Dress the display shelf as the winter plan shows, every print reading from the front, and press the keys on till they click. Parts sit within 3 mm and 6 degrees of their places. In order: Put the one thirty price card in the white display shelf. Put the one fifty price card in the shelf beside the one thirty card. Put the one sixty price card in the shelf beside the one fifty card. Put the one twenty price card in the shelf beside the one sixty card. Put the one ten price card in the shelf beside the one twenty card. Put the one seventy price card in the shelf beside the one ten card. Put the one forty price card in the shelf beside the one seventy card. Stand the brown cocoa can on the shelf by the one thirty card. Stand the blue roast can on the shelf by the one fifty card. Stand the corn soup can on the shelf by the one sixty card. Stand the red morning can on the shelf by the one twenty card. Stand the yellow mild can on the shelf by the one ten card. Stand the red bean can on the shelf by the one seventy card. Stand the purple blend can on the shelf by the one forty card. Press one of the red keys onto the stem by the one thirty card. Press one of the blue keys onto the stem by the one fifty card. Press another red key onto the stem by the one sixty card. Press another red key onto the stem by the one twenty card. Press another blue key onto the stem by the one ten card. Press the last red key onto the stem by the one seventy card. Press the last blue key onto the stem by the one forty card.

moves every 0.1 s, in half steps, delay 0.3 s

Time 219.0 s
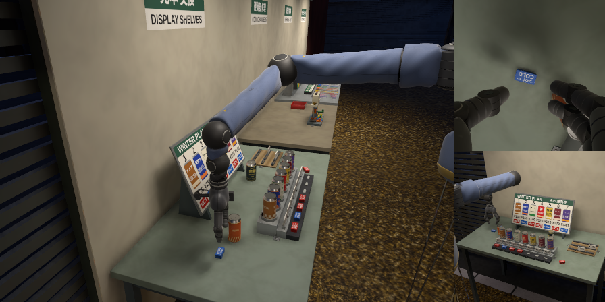C523 R490685483501600501504499600056t500460677i515539678m485538678e553553557

R506512502
hold
R501496498500498500500
hold
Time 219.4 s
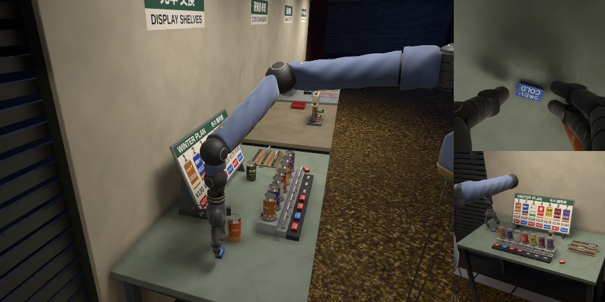C523 R490695483500600500503500600056t500460677i515539678m485538678e553557555

R503496500
hold
hold
hold
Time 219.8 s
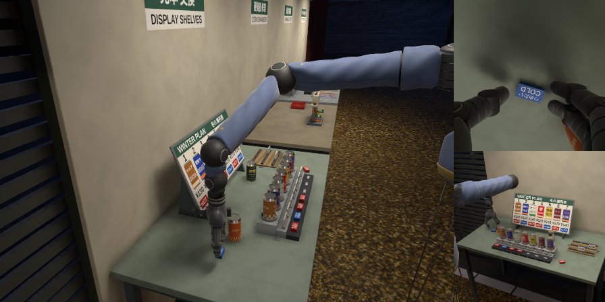C523 R490695483500600500502500600056t500460677i515539678m485538678e553557555

R504496501
hold
hold
hold
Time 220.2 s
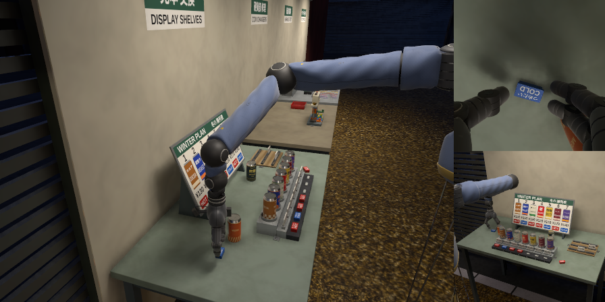C523 R490695483500600500502500600056t500460677i515539678m485538678e553557555

R503504497
R503514497t500501500i500499500
R503520497t500505499i500497500m500497500
R503522497t500504500i500496500
R504518498t500506498i500496499m500496499
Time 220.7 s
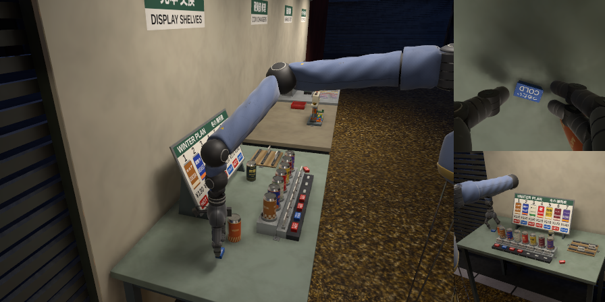C523 R490696483500600500502500600056t500460677i515539678m485538678e553558555

R503512500t500512497i500490498m500491498
R501504498t500507500i500493500m500493500
Rt500508501i500489501m500490501
Rt500505499i500497499m500495499
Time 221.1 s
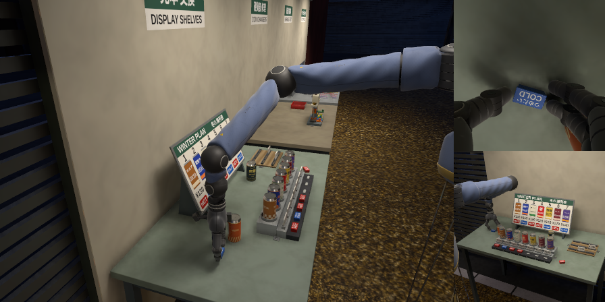C523 R490701483500600500502500600047t500465676i515535678m485535677e553561553

Rt500515494i500491496m500487496
Rt500523490i500487494m500480493
Rm500479494
R503496500t500522493i500490498m500474493
